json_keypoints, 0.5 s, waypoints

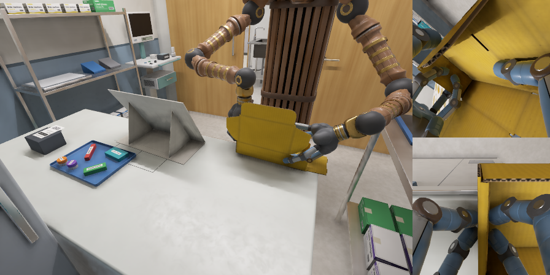R 646 -95 40, 0 0 -100, 71 71 0, 19, tips 0 -16 173, 23 1 171, 1 23 171, -15 -2 172. L 649 115 45, 3 -81 -58, -1 58 -81, 112, tips 0 35 179, 81 5 181, 0 -97 179, -81 1 179. Base. Camera 1441 143 549, -76 -40 -52, -45 89 -4
{"right": {"points": [645.9, -95.3, 159.9, 632.0, -109.1, 39.9, 659.8, -81.4, 39.9], "thumb": [0.0, -16.3, 173.0], "index": [23.2, 1.1, 170.8], "middle": [1.4, 22.6, 170.8], "ring": [-14.7, -1.7, 171.6]}, "left": {"points": [645.7, 212.9, 114.3, 648.3, 153.5, -9.0, 649.2, 77.0, 98.3], "thumb": [0.0, 34.5, 179.2], "index": [80.9, 4.5, 181.4], "middle": [0.2, -96.9, 178.7], "ring": [-81.2, 1.5, 178.8]}, "base": [0.0, 0.0, 0.000]}

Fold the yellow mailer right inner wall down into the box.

{"right": {"points": [646.2, -96.1, 161.3, 639.1, -103.0, 41.3, 653.2, -88.9, 41.3], "thumb": [0.0, 2.3, 159.9], "index": [5.5, -5.3, 161.8], "middle": [-3.7, 4.3, 161.4], "ring": [11.5, 0.6, 152.7]}, "left": {"points": [646.9, 215.2, 103.4, 648.7, 153.6, -22.1, 650.9, 75.6, 98.3], "thumb": [0.0, 46.3, 182.0], "index": [74.8, 4.1, 181.6], "middle": [0.2, -97.1, 178.7], "ring": [-80.7, 1.3, 178.8]}, "base": [0.0, 0.1, 0.000]}
